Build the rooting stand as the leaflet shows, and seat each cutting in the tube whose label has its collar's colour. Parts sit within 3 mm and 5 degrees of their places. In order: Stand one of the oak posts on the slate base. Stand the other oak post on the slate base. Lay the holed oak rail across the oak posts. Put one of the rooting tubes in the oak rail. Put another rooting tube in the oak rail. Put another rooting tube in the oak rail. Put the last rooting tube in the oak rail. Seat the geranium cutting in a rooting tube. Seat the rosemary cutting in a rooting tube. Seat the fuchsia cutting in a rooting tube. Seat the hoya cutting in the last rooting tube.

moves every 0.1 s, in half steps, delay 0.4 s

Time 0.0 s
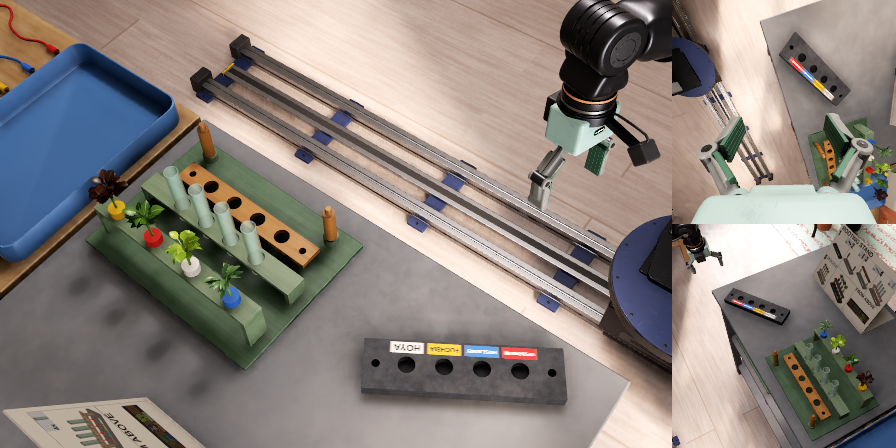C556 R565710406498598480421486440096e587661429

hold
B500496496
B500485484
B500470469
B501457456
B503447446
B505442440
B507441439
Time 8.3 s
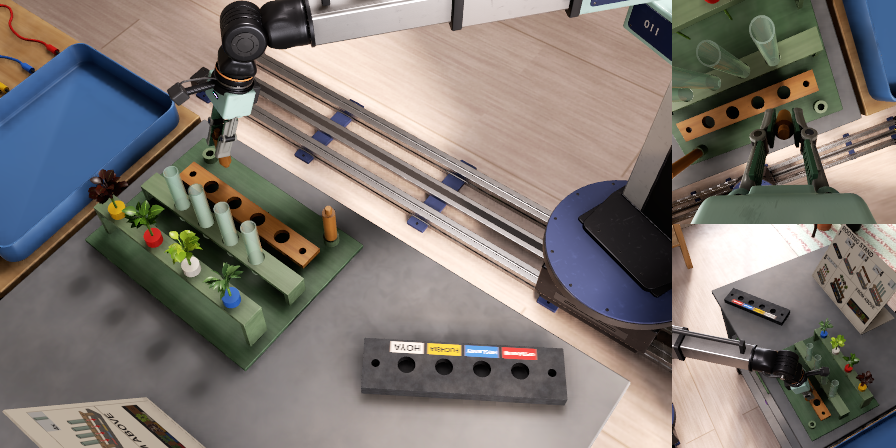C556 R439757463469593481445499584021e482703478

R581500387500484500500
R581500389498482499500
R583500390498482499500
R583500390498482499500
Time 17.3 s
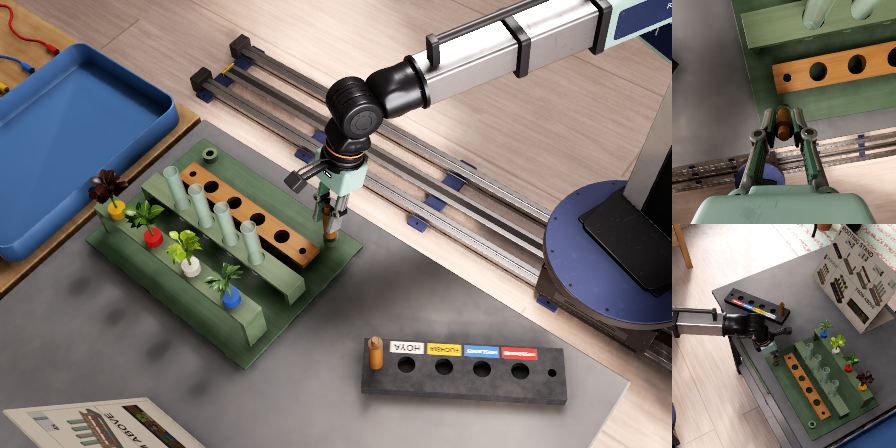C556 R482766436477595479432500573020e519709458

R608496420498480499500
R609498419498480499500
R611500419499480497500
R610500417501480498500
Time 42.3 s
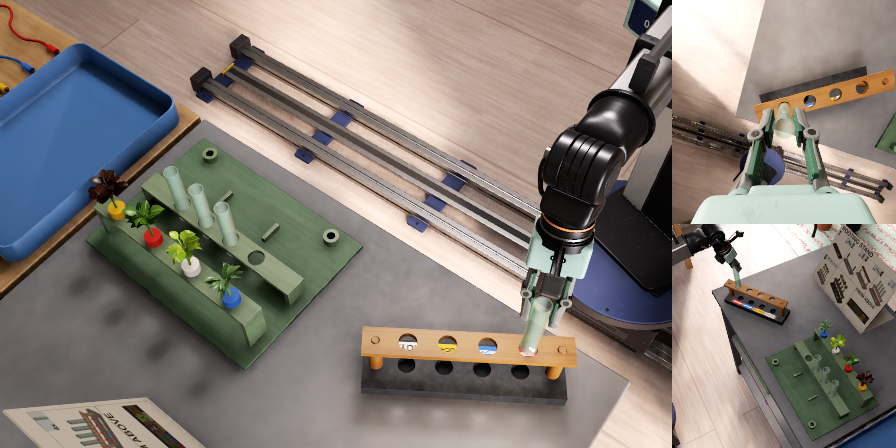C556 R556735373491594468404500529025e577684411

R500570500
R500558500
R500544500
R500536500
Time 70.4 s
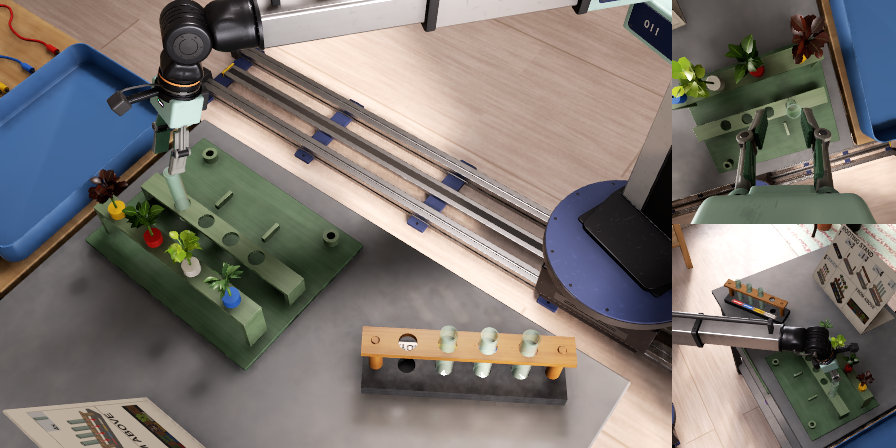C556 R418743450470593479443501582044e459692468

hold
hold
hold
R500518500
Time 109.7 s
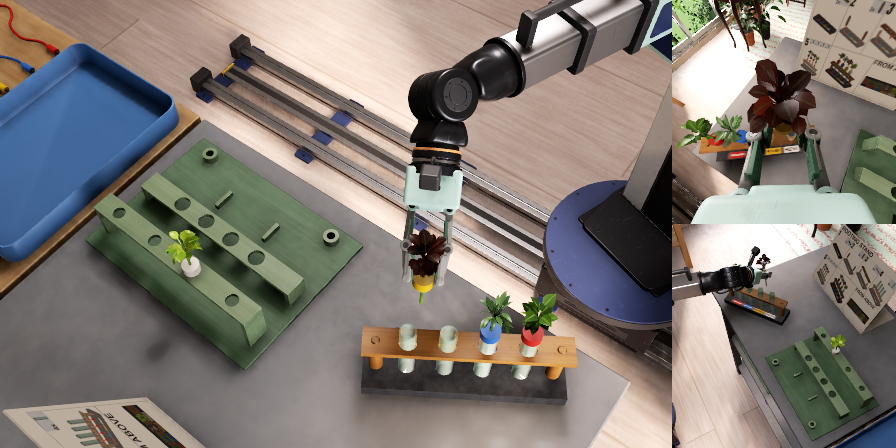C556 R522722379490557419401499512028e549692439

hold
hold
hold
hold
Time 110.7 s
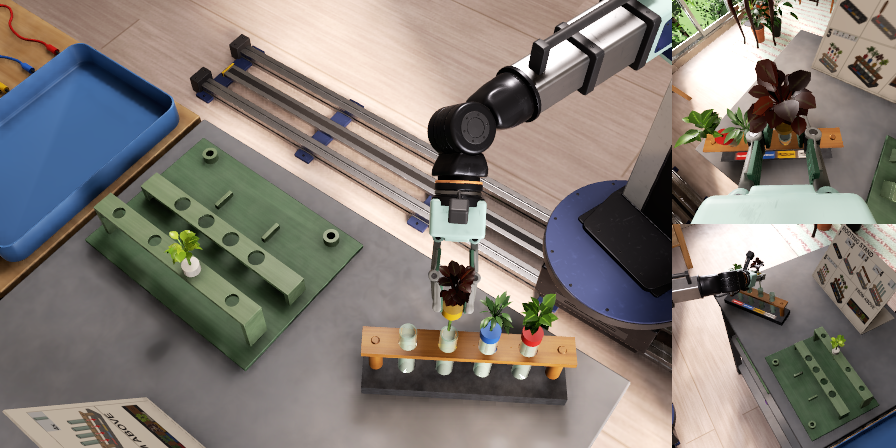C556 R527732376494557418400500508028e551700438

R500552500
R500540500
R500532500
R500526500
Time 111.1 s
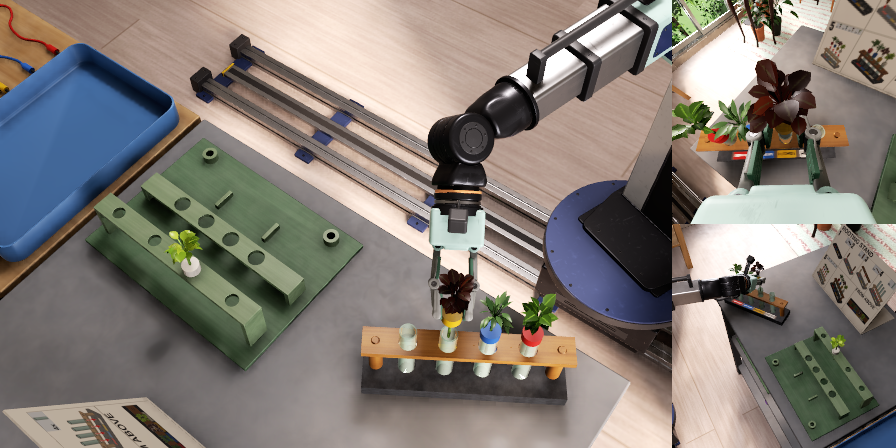C556 R528740377494557418400500508028e551707438

R502524501
R502516501
R500508500
hold
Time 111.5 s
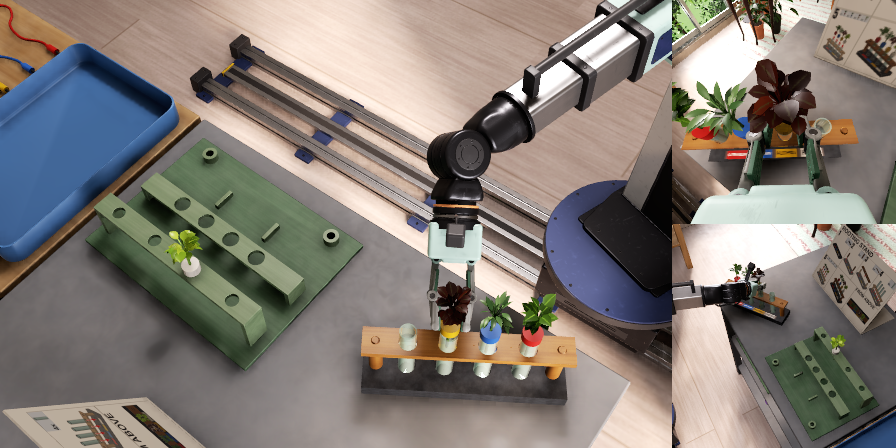C556 R527747377494557418400500508028e551712438

hold
R500502500500500500513
hold
hold
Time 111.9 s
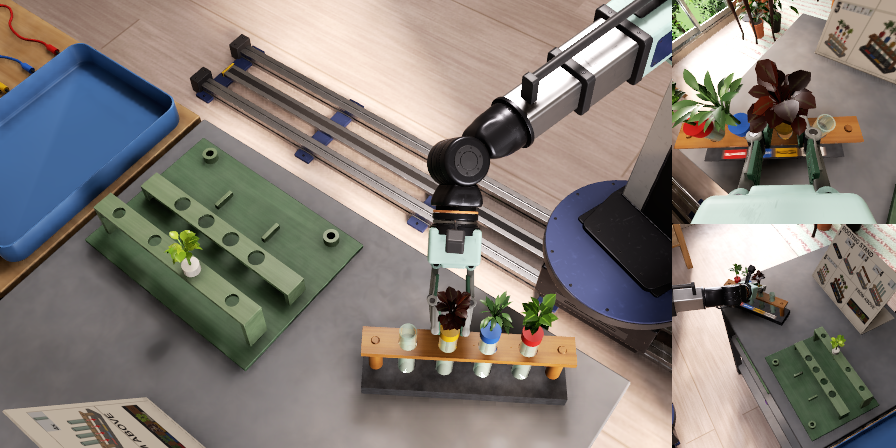C556 R528749377494557418400500508028e551714438

hold
hold
hold
hold
hold
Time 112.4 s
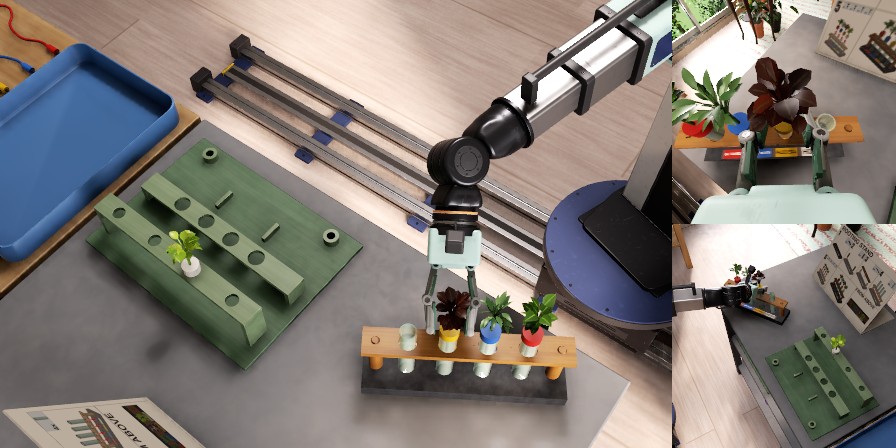C556 R528750377494557418400500508041e551714438

R500484520
R501470542
R500452572500504500500
R492444590500508500507
R460456592500514500500
R424472585500518500500
R391494571500522500500
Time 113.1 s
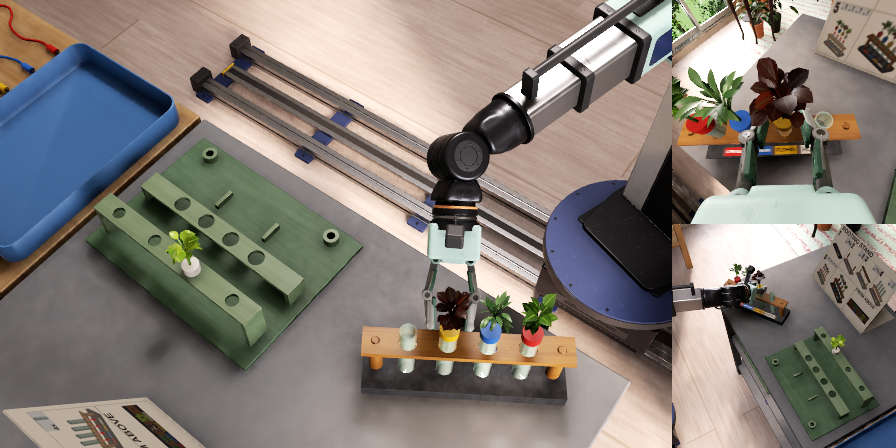C556 R528746381494557418400500508041e552711443

R372508558502524501500
R366514553502524501500
R365518551502524501500
R364518552500524500500
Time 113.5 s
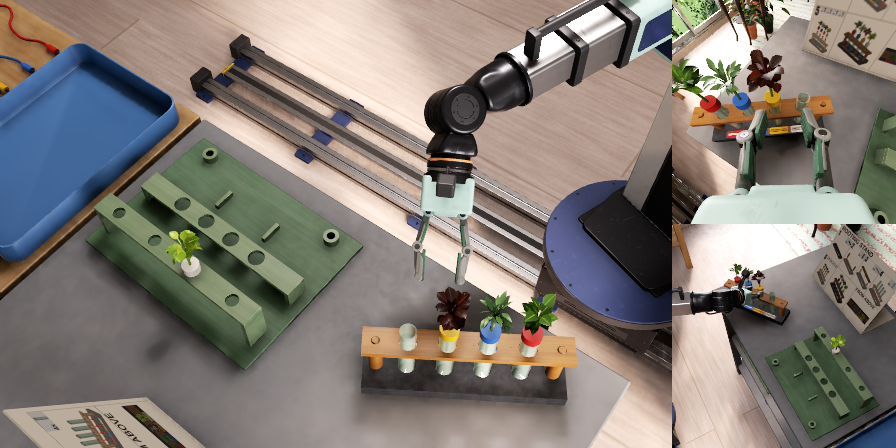C556 R518740397486557419402500517048e548706455

R364518552500524500500
R364518552500524500500
R365518551500524500500
R364518552502524501500
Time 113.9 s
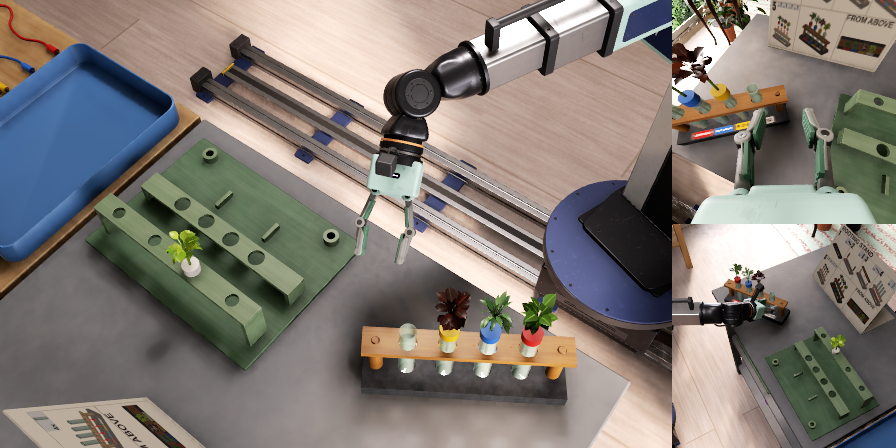C556 R498742405476558422404500529048e532708460

R365516551502524501500
R366516553500524500500
R367518549500526500500
R370524540500524500500
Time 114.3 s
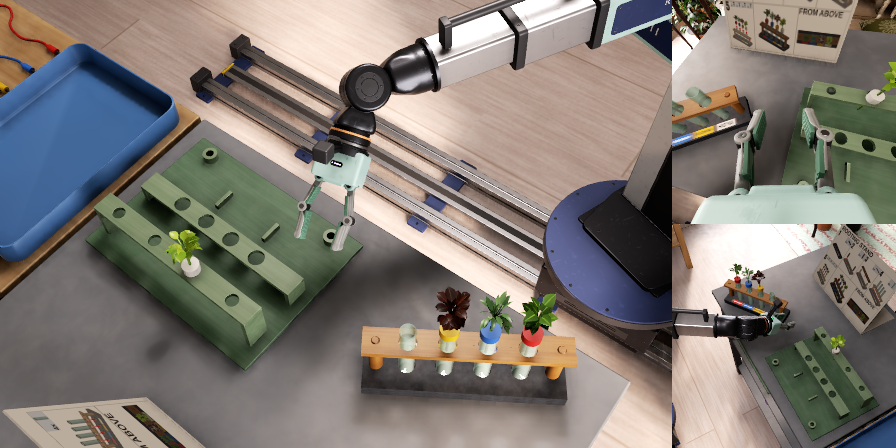C556 R473745414465557426410500543048e516711465

R377530523502524501500
R402534501502520501500
R430534485500514500500
R462524482500508500500
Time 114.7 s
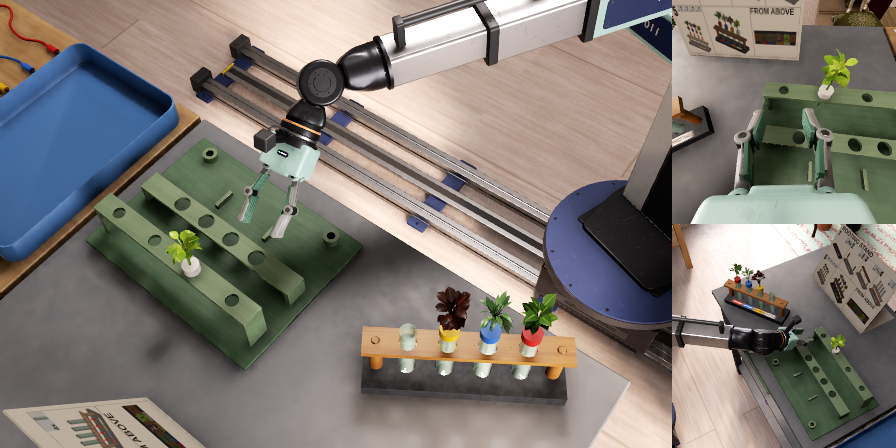C556 R453748422456558431416500554048e500713469

hold
hold
hold
hold
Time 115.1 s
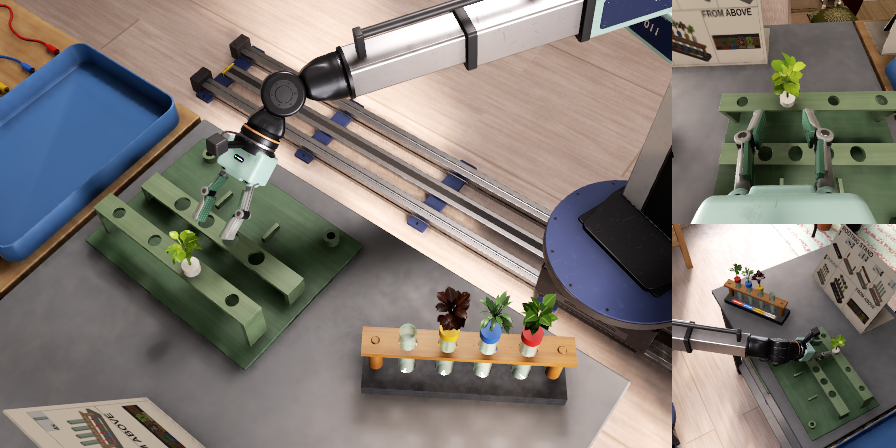C556 R437753422450558436422500562048e489718466

hold
R500500500
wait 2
R488514486
R478526471
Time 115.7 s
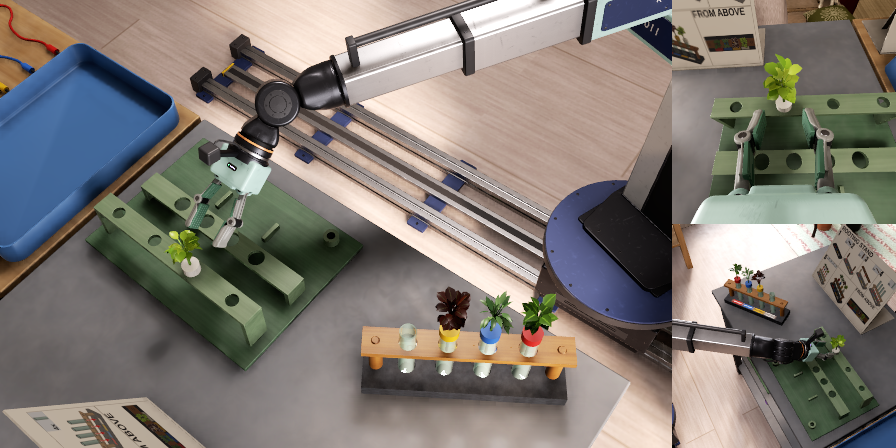C556 R436754422449558437422500563048e489718465

R466538457
R463540454
R470534463
R480526472
R487516484
R494506493
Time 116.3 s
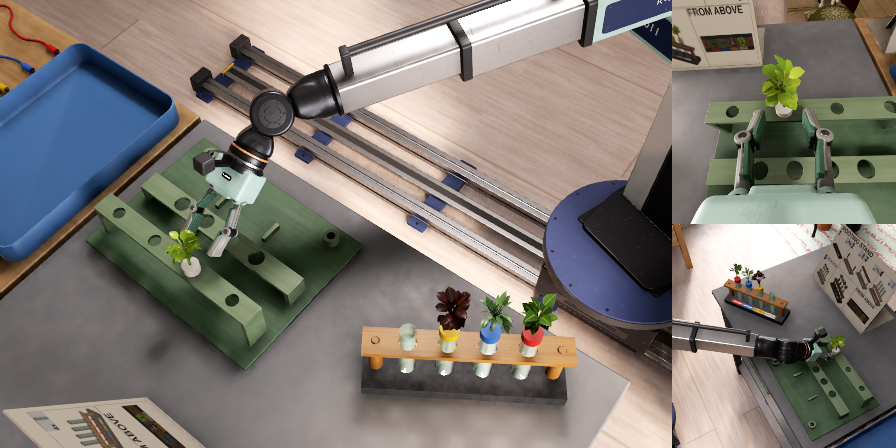C556 R432758417449558437422500563048e484723460

hold
R500500500500500500460
R500500500500500500460
R500500500500500500460
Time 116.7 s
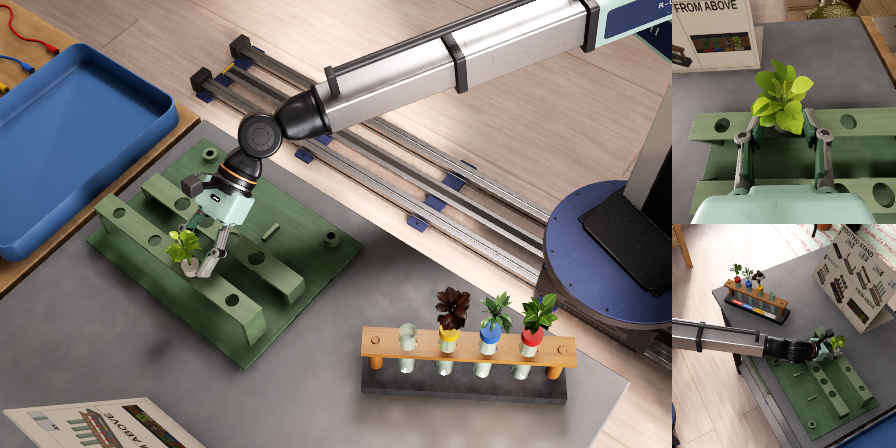C556 R429763412449558437422500563048e481726456

R500500500500500500460
R500500500500500500472
hold
hold
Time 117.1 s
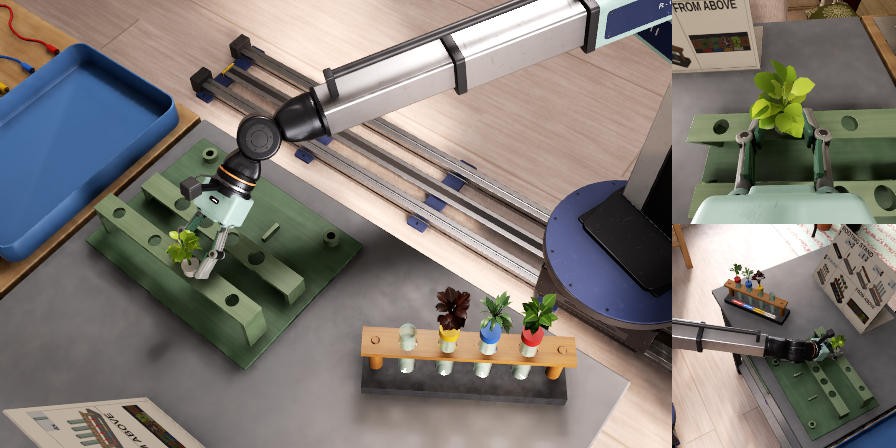C556 R429763412449558437422500563028e481726456

hold
R500476500
R500450500
R500420500
R502402501
R505390498499496502500
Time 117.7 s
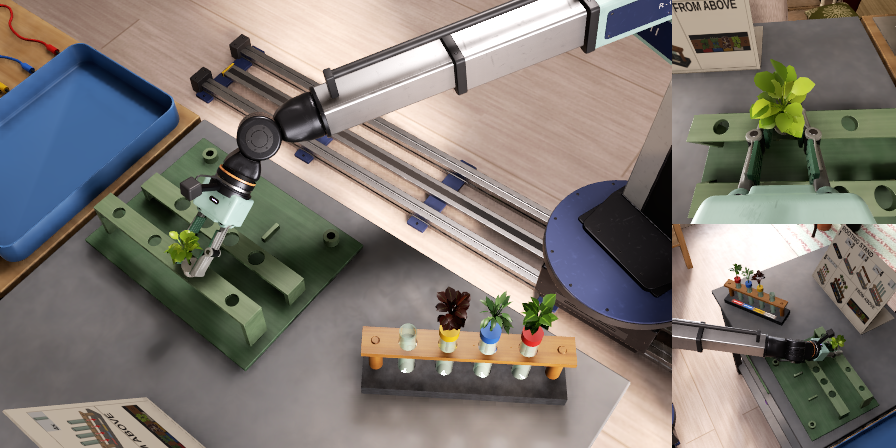C556 R428762412449558437422500563028e481725456

R513388495499490502500
R535394485500484500500
R561406474500480500500
R590432463500478500500
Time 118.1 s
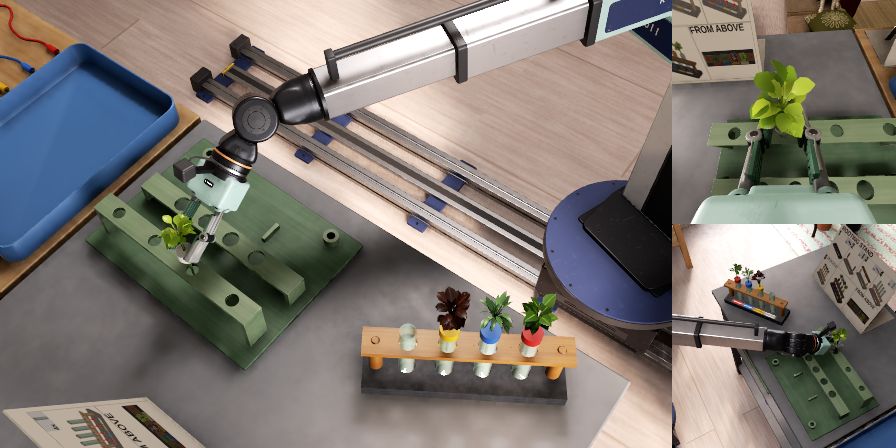C556 R429747412449558436422500563028e481712456

R611456454500478500500
R624478449500476500500
R630486445498476499500
R632490446498476499500
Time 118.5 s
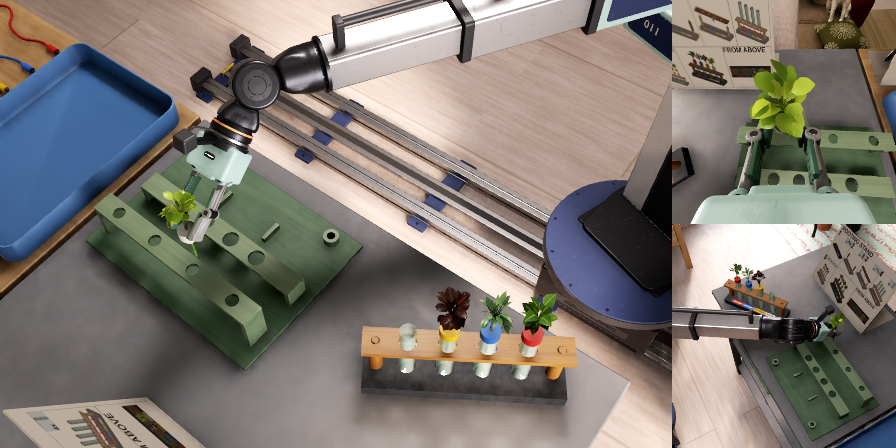C556 R437731409455558432416500555028e486698456

R632490446498476499500
R631492448500476500500
R631492448500476500500
R631492448500476500500
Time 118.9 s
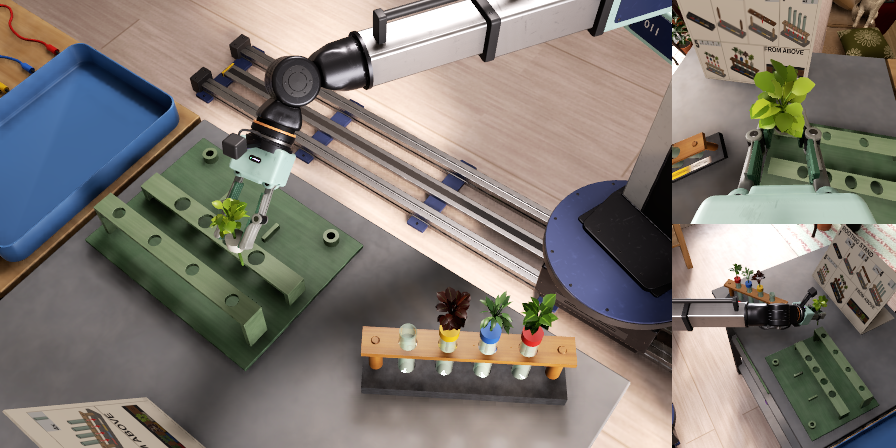C556 R458728400465558426410500543028e501695451

R632492446500476500500
R632492446500476500500
R630494447500476500500
R624502449501476498500
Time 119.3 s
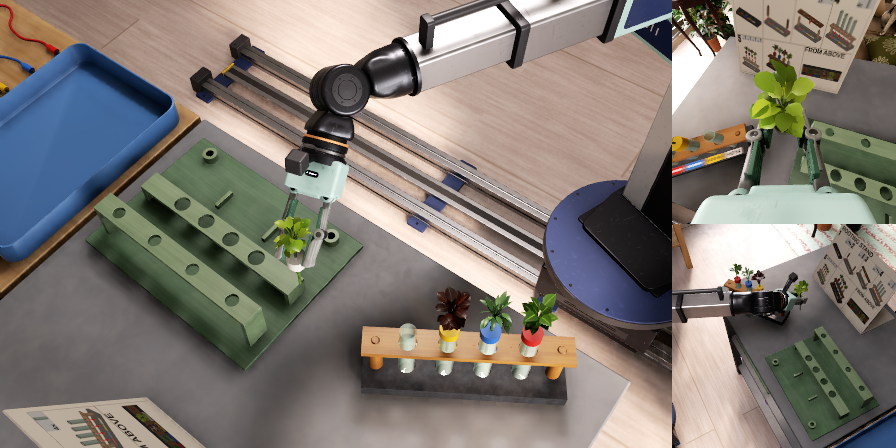C556 R483726390476558422404500529028e517694446

R613512455501476498500
R582530468500480500500
R547542481498486499500
R520536493
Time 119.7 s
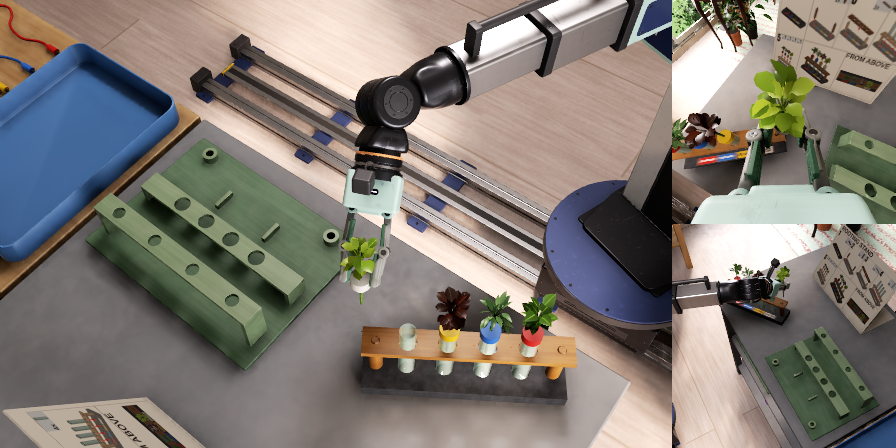C556 R505726381487558420401499516028e532693440

hold
R503506499
R500502500
hold
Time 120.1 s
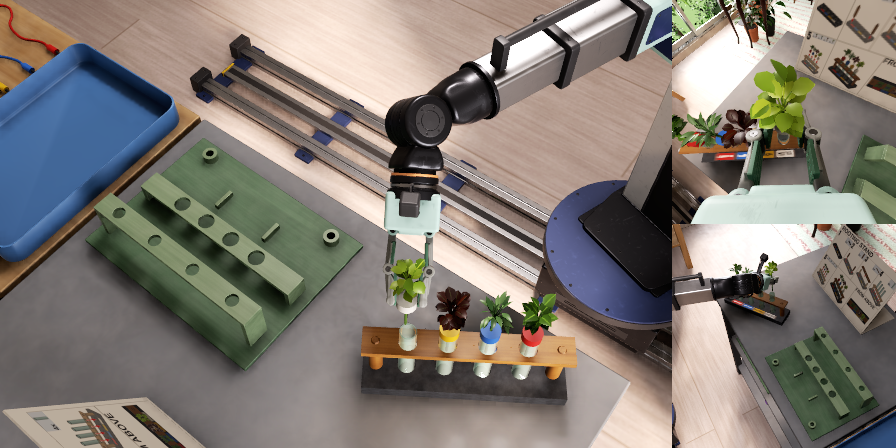C556 R513731377493558419400500508028e538698438

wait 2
R500514500
R500532500
R500550500
R500560500
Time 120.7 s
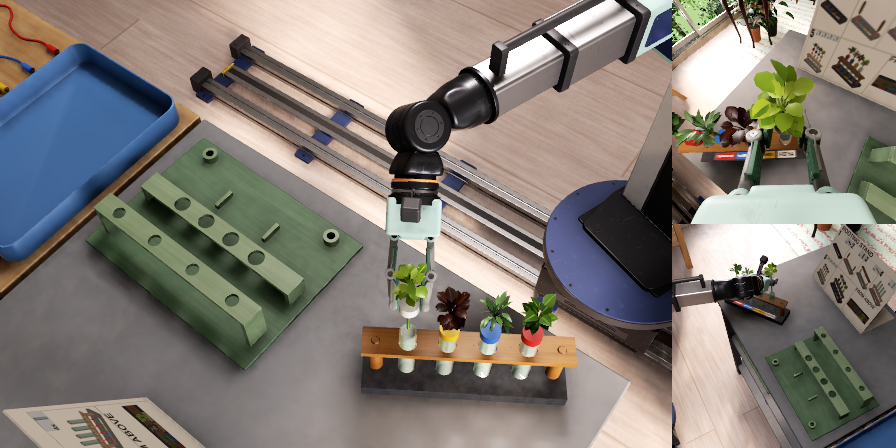C556 R513732377494558419400500508028e537699438

R500558500
R500554500
R500542500
R502532501
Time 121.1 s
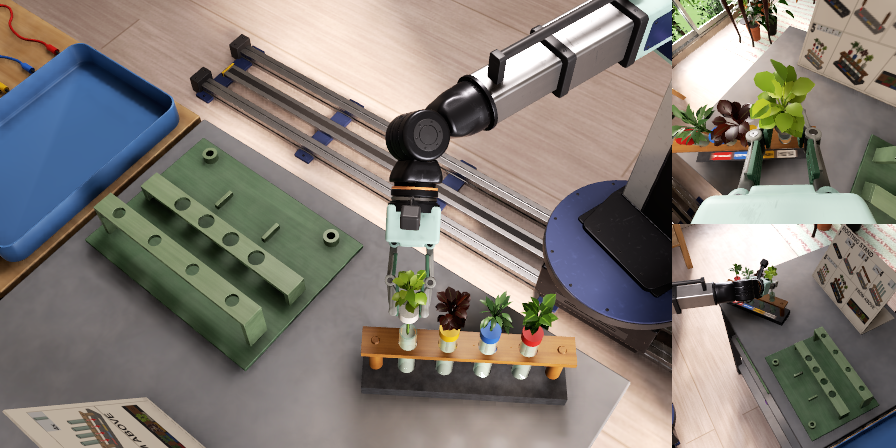C556 R513740377494557418400500508028e537705438

R502526501
R502522501
R500516500
hold
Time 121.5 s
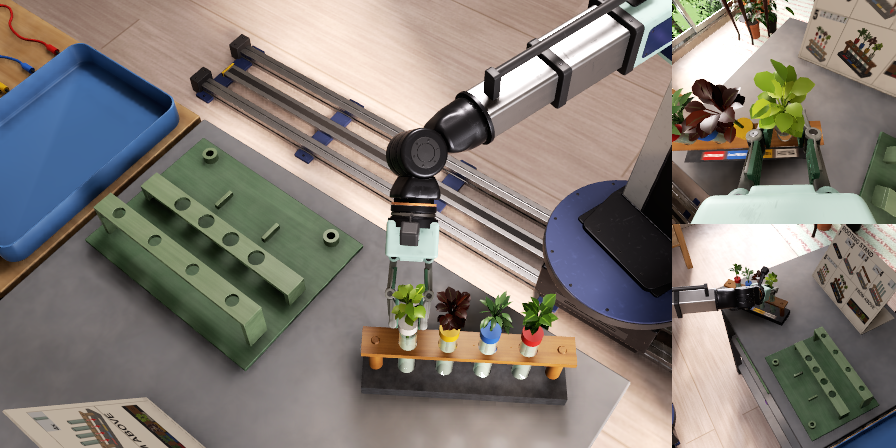C556 R513747377494558418400500508028e537712438

hold
hold
R500502500500500500513
hold
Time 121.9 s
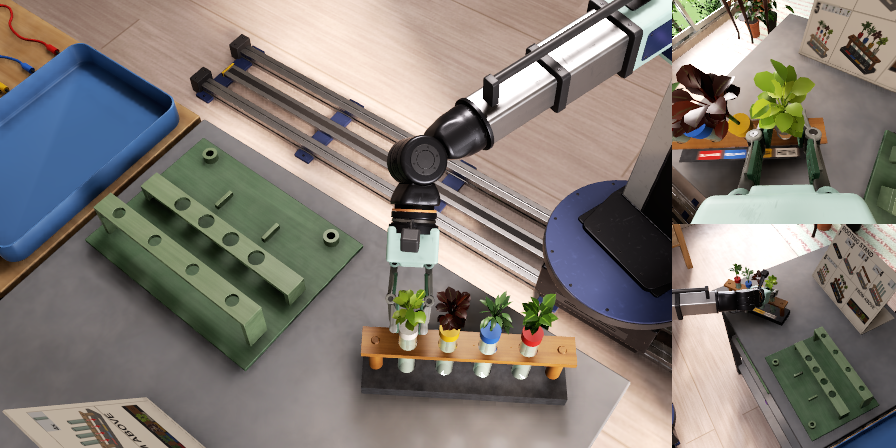C556 R513749377494557418400500508028e538714438

hold
hold
hold
hold
R502488516
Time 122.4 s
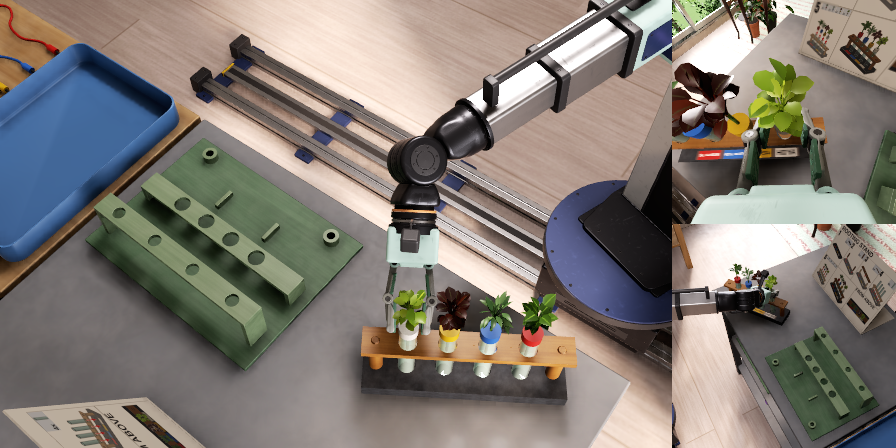C556 R513750377494557418400500508041e538714438

R503476534
R504462556
R505452570503500499500
R506444577507500499500
R506436581512500498540
R506430583515500500540
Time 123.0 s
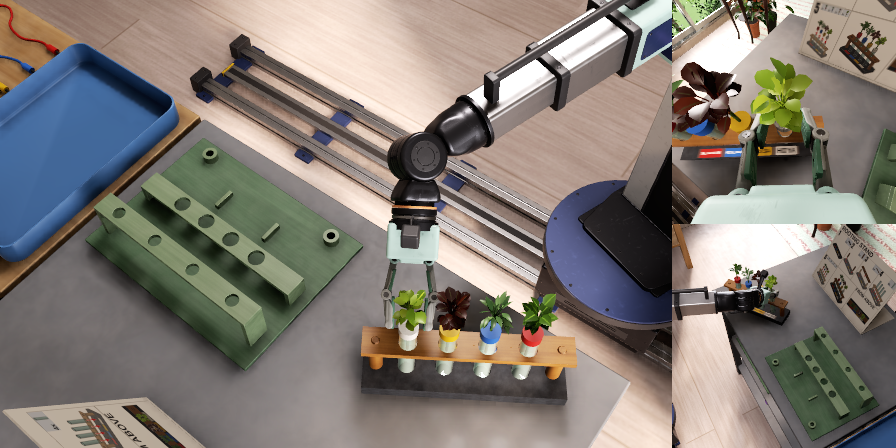C556 R513747381493557418400500508041e538711442

R506422583516500498540
R505420579518500499540
R506422572516500498533
R505434559513500499500
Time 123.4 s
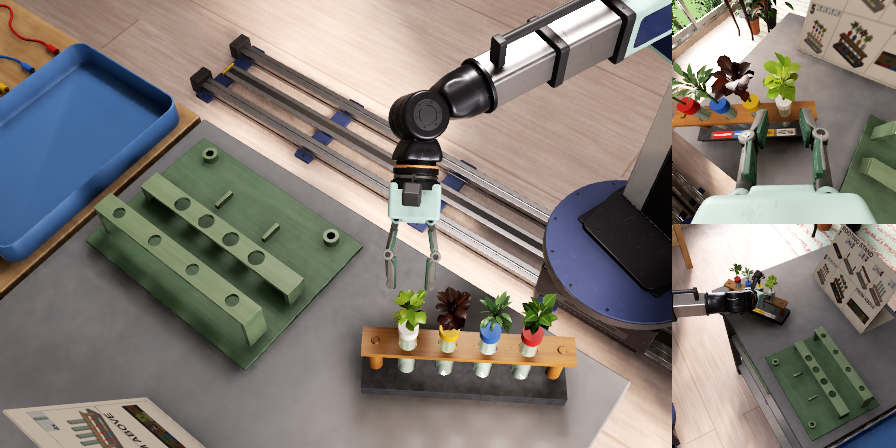C556 R514738393494561421400500508041e540701452

R502450545511500500500
R501470527
hold
hold
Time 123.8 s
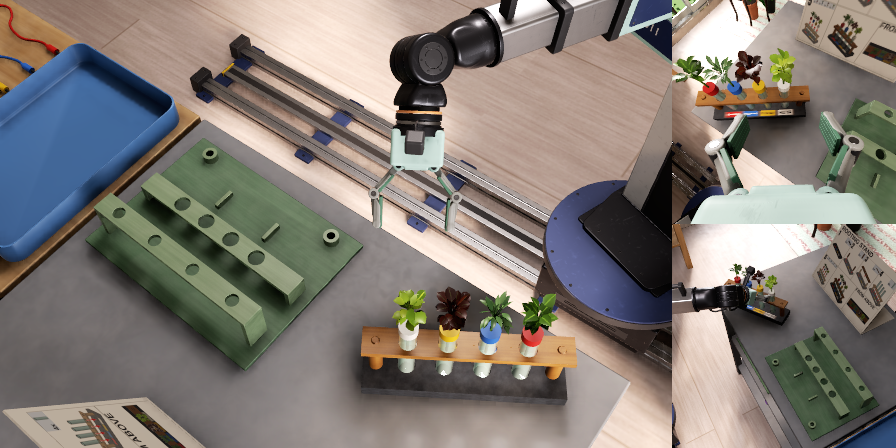C556 R516723408494569428400500508096e541686460

hold
hold
hold
hold
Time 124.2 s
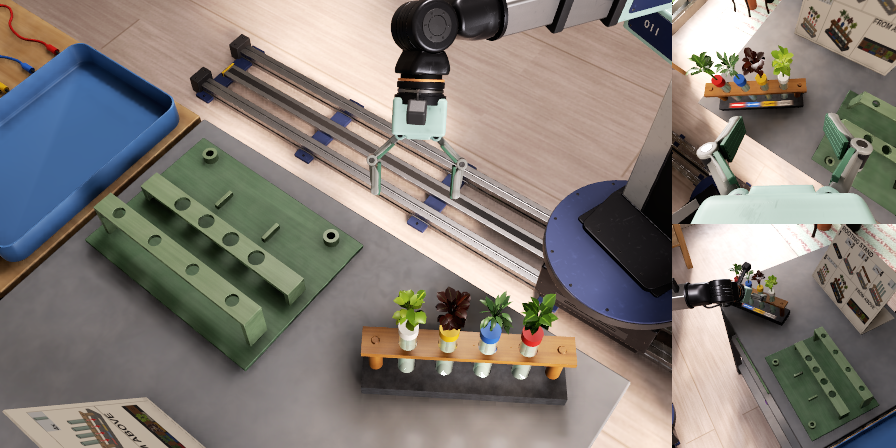C556 R516719411494571430400500508096e542682462

hold
hold
hold
hold
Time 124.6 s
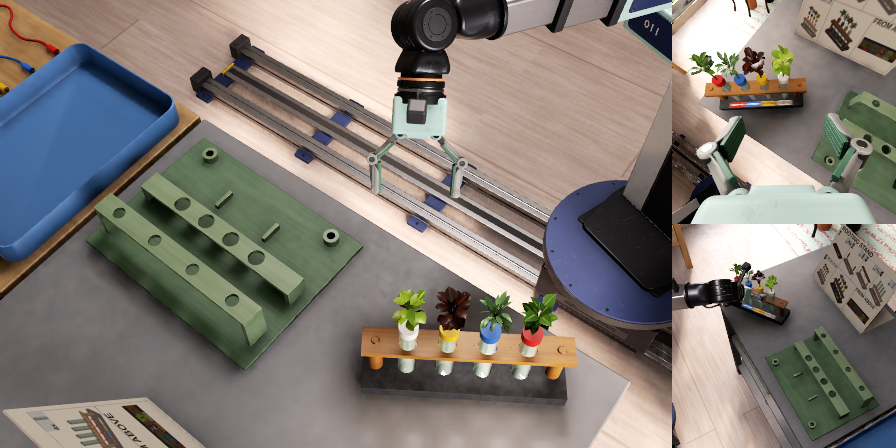C556 R516719411494571430400500508096e542682462

hold
hold
hold
hold
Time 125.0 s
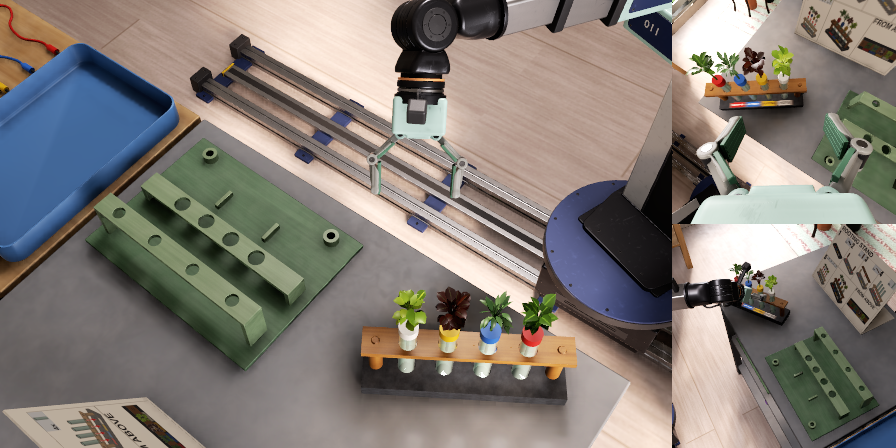C556 R516719411494571430400500508096e542682462

done
